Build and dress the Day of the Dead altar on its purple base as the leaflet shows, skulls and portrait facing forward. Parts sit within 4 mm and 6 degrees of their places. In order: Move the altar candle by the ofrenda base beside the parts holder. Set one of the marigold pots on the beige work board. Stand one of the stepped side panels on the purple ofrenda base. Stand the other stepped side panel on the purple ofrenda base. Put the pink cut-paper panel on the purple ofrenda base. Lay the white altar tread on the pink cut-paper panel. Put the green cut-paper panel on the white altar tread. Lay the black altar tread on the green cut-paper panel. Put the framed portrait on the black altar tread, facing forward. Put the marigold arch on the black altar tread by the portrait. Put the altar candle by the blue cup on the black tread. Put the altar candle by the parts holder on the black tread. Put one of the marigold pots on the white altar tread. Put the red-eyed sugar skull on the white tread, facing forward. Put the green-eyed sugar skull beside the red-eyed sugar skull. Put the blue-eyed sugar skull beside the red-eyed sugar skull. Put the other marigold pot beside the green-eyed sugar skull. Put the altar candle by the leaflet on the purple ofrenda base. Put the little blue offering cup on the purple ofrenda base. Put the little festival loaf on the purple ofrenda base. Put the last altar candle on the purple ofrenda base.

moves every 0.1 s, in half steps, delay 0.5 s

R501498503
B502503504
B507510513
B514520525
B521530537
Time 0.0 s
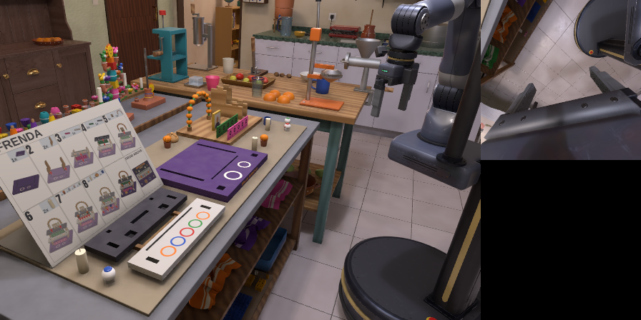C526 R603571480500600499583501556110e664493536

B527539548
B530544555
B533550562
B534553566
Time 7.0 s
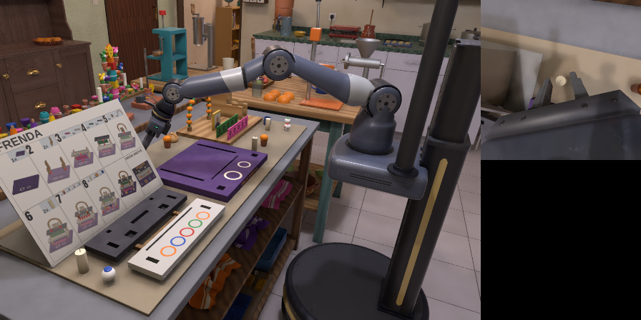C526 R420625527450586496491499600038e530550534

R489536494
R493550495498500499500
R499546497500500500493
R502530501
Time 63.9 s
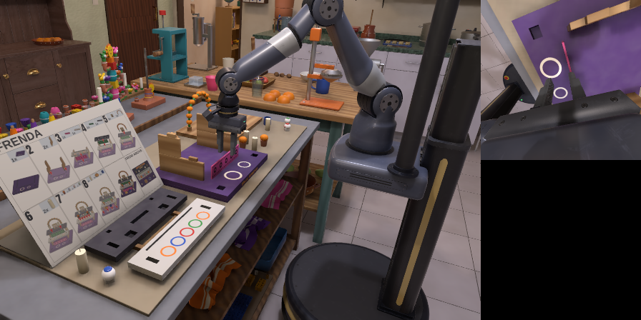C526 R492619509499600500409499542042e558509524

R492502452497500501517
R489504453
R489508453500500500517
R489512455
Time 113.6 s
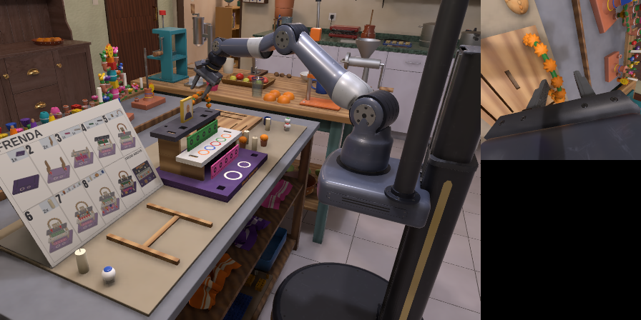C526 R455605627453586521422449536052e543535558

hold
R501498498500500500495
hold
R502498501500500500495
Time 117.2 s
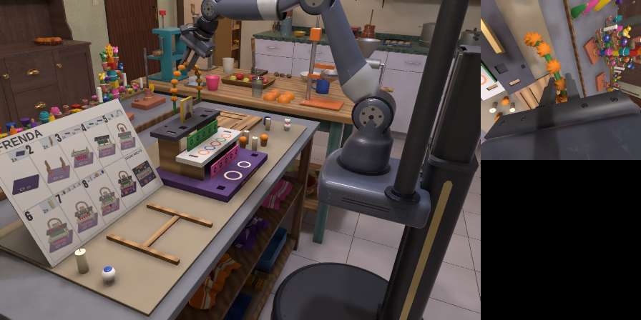C526 R451563562453586520422449536020e556499519

R500508483
R502504494
hold
R504500501
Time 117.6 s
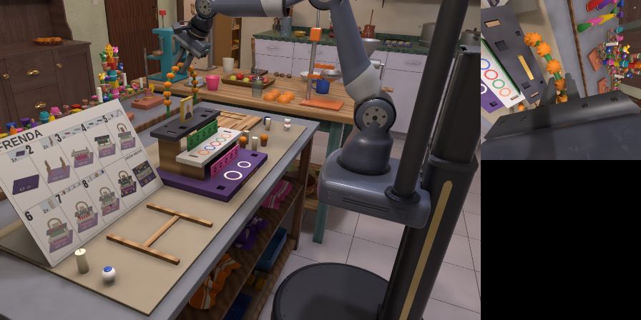C526 R449561544454586521421449536020e557497512

hold
hold
hold
hold
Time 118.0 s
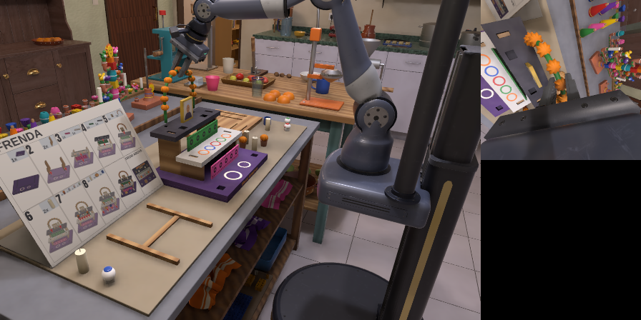C526 R449563541454586521421450536020e557497511

hold
R503498503
hold
hold
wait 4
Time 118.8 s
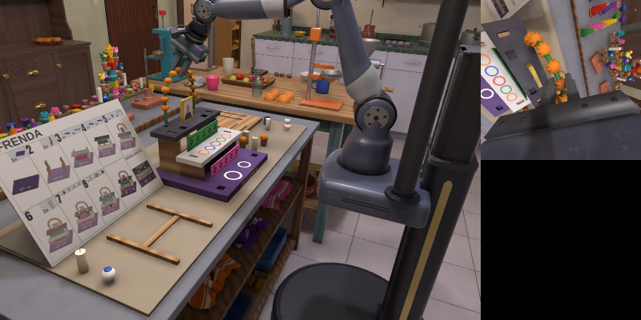C526 R449563541454586521421450536020e557497511

R502508501
R500516500
R499514502
R502508501
R504506501
R502504501
R502502501
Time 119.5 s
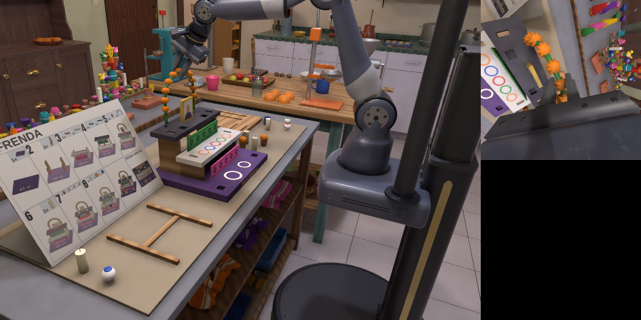C526 R449566541454586521421450536020e557497511

hold
hold
hold
R502504501
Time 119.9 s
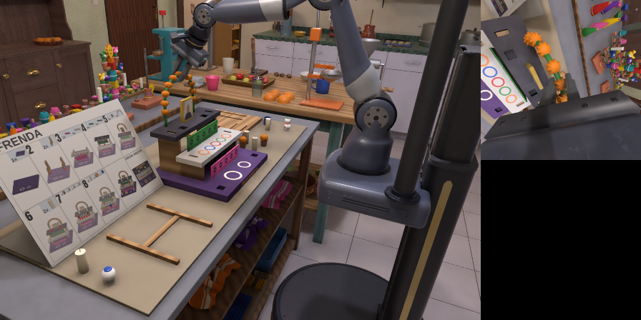C526 R449567541454586521421450536020e556498511

R502510501
R504510501
R504504501
hold
R503500499
hold
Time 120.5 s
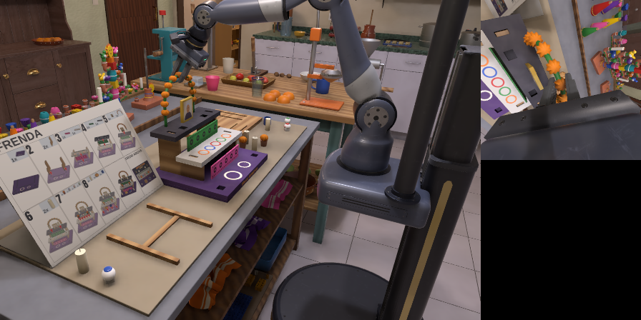C526 R449568541454586521421450536020e556498511

hold
R502500501498500499510
R502500501498500499507
hold
hold
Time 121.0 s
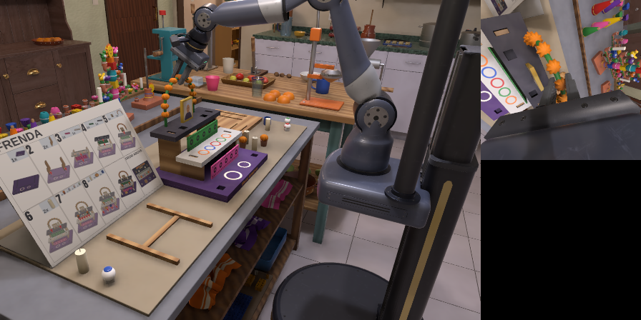C526 R449569541454586521422449536020e556498511

hold
hold
hold
hold
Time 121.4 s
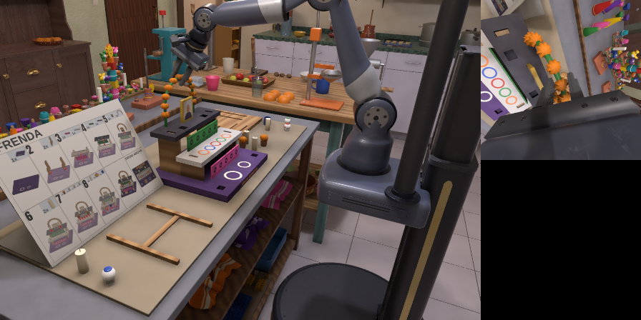C526 R449570541454586520421450536027e556498512

hold
hold
hold
hold
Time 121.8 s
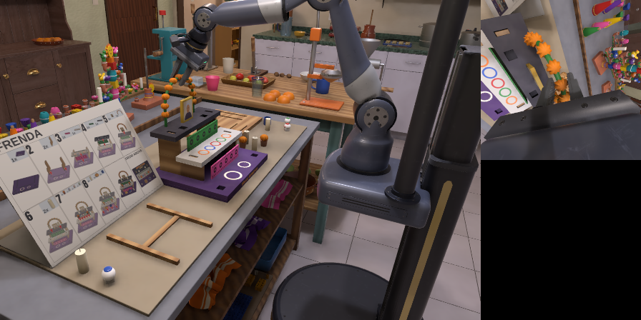C526 R449570541454587520421450536027e556498512

R502498501499500502517
hold
hold
hold
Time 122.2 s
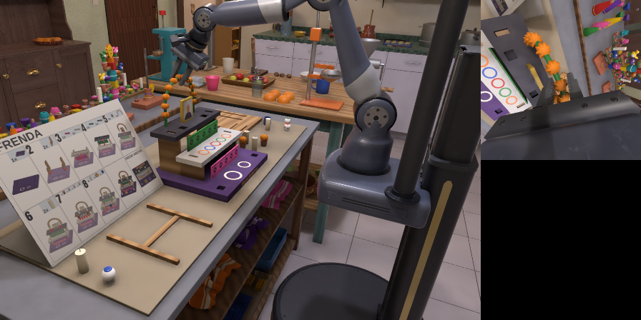C526 R449570541454587520421450536027e556498512

hold
hold
R504496500
R514480497
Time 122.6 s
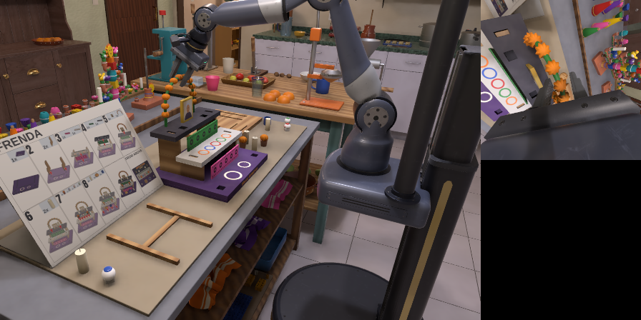C526 R449570541453586520422449536044e556498512

R524464494
R528466500499504497500
R531478509497512497500
R540490525493522495500
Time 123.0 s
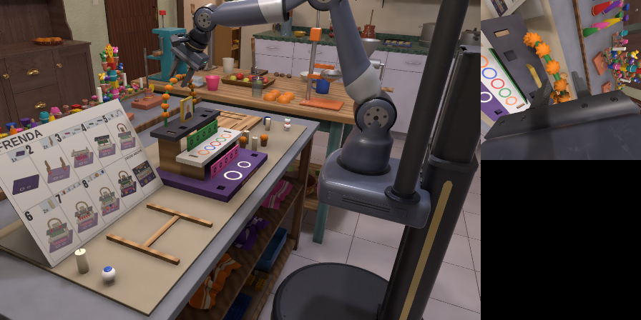C526 R449569541453586520422449536044e556498512

R551500540489530494500
R560508552489532494500
R567516561489536494500
R573526569487536495500
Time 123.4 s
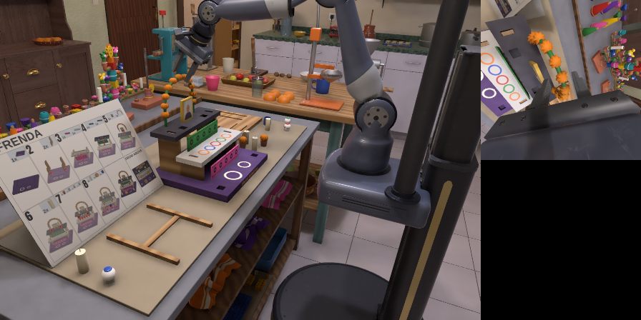C526 R453564541455587520422450538044e561495511

R573532574487534495500
R574536576487534495500
R571540575488534498497
R571544575488532498497
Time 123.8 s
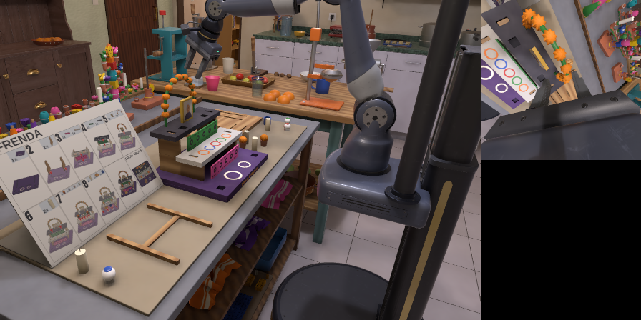C526 R466565552465591523433458562044e566493513

R569546574490530498500
R569548574489530500500
R567550574489530500500
R565552573489528500500
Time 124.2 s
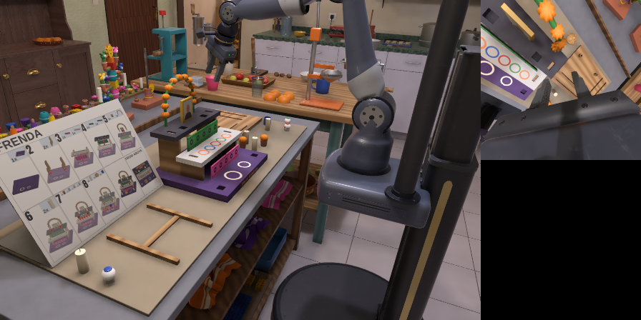C526 R482573569473594522451467581040e569493518

R564552570491528501500
R564554570490528503500
R562556570490528503497
R562558570490530503500
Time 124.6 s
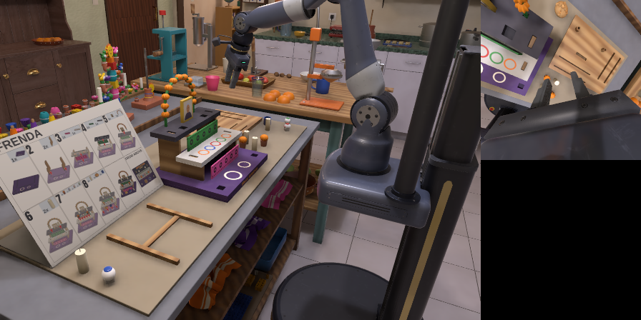C526 R495583583477595520468474591041e570494526

R560560569490530505500
R558560568489530507500
R557560566491530507500
R556562563491532507500
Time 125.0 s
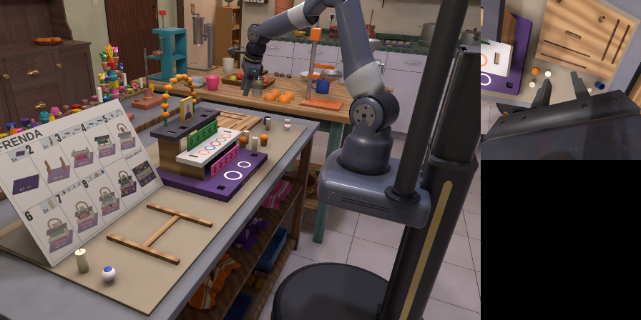C526 R509595599480597516489481598041e570498537

R553562560491534507500
R540552547493530506500
R530540534493526506500
R518526520496516505500
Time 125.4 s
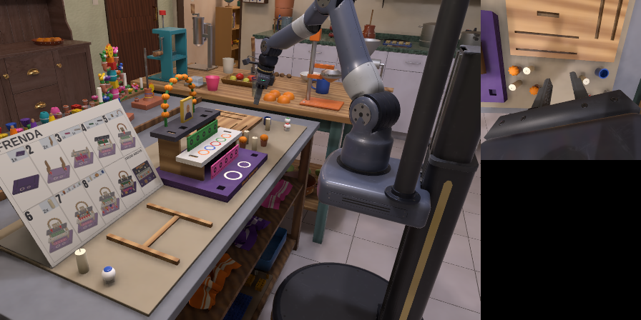C526 R523610617479597512516491598038e572505550

R513520511499508502500
R507514505
R502506501
hold
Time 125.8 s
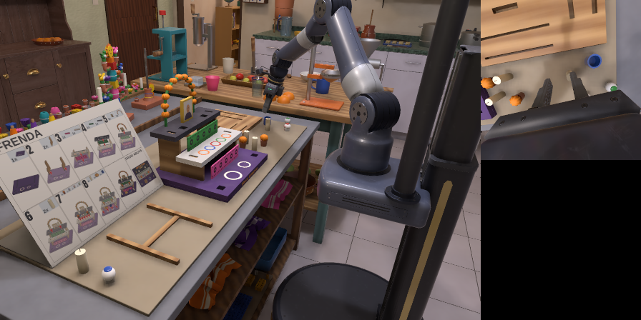C526 R531621627477597511536498593038e574513561

R501500498
hold
hold
hold
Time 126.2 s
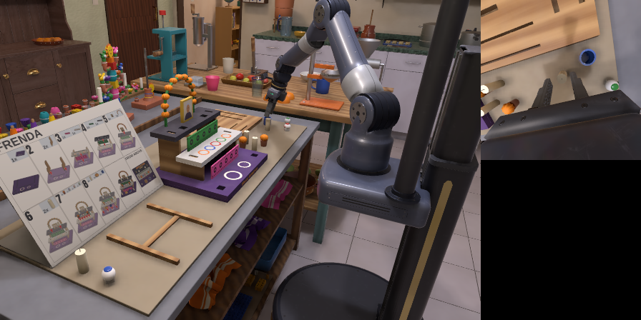C526 R534626630476596511541500591038e574515563

hold
hold
R499498497
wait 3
R501522498
R499544497
R498552499
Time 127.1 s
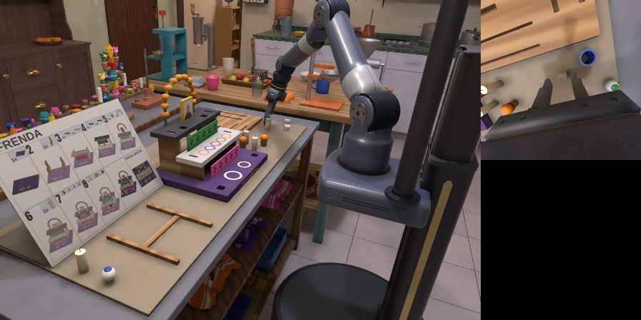C526 R534626629476596511541499591038e574515563

R499542502499500502493
R500528500
R501514498
hold
hold
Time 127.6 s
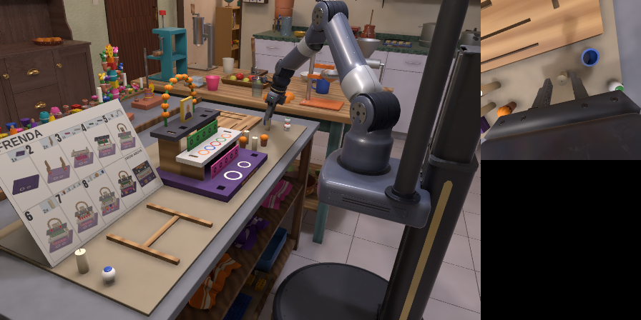C526 R533633629476597511541500591038e572519566

hold
R501500498500500500493
hold
R501498498500500500493
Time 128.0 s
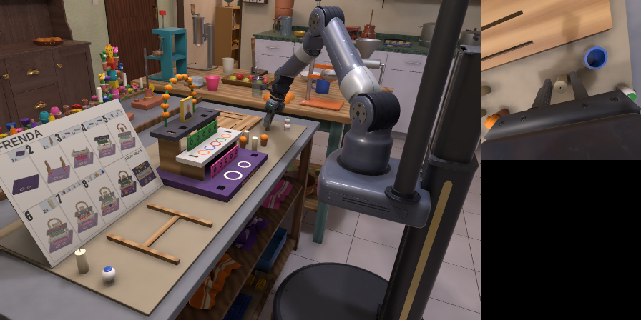C526 R533638629476596511541500591038e572522568

hold
R502498501
hold
R501498498502500501493
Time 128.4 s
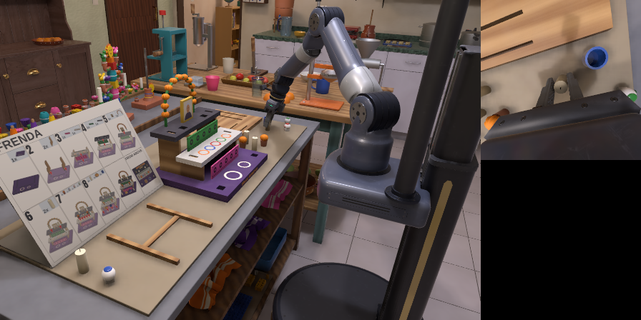C526 R533638629476596511541500591024e572522568

R501498498502500501504
hold
hold
hold
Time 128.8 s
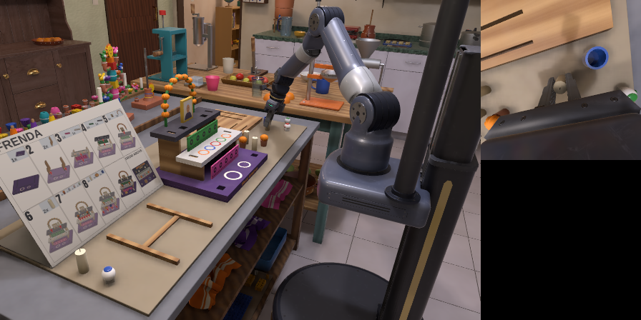C526 R533638630476596511541500591021e572522568

hold
R498478489
R493456474
R485444448
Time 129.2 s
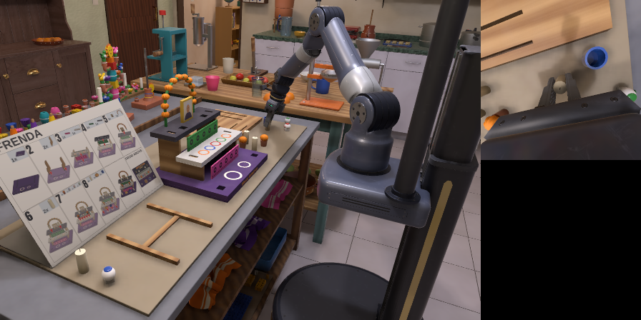C526 R533638629475596511541500591021e572522568

R479444424
R473446411
R468452407
R465458408
R461460409
R459460408
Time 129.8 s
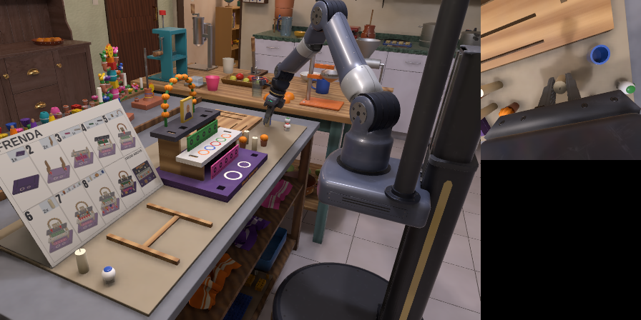C526 R531629621475596512541499591021e572511558

R457462409
R453464413
R449464413
R447466417
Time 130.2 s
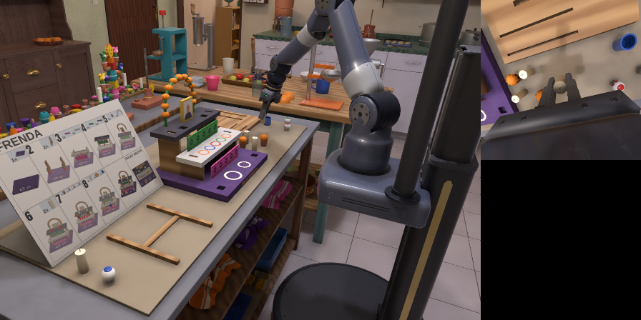C526 R523618601475596512541499591021e571501543

R445466418
R439466416
R438468420
R435468421
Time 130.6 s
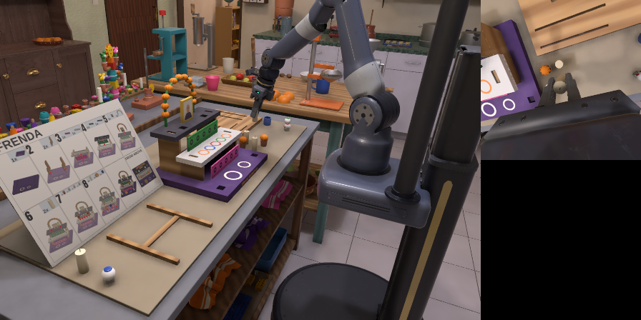C526 R513610581475596512541499591021e571495530

R433468422
R429470425
R429474427
R428474429
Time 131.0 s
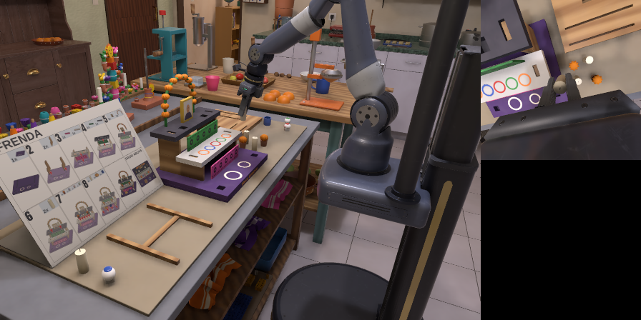C526 R500603563475596512541500591021e570493520

R426474430
R422478433
R422482435499500502500
R428490442
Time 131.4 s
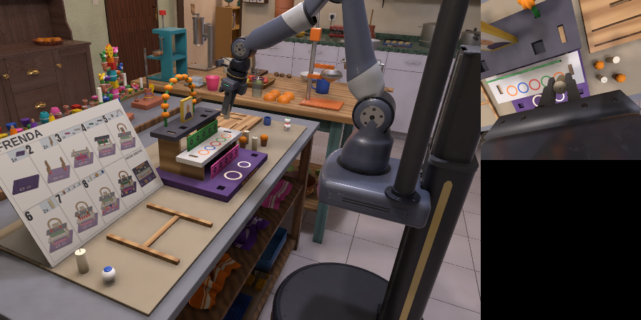C526 R485596545475596511541500591021e565494514

R439496452
R457506467
R475512482
R490512492
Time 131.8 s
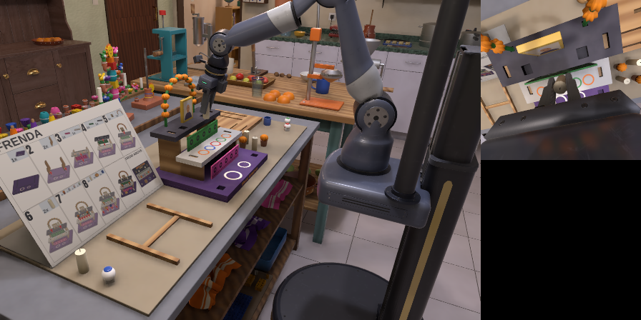C526 R468591530475596511541500591021e556498509

R499506497
R504502501
hold
hold
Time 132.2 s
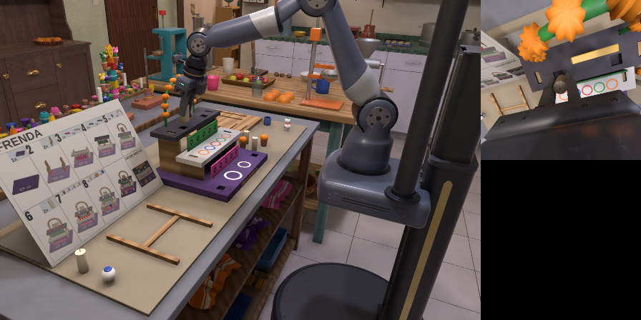C526 R456592520475596511541500591021e548503506

hold
hold
hold
R503498503
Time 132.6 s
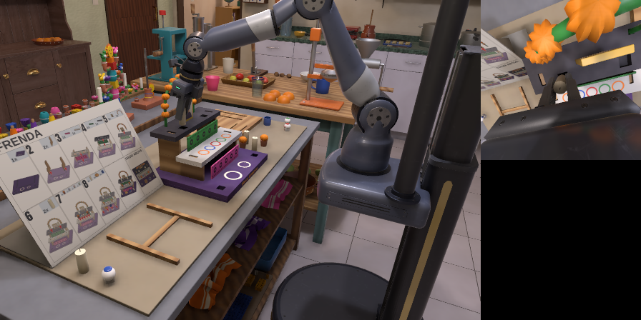C526 R455593519475596511541501591021e547503506

hold
hold
hold
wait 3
R504506501
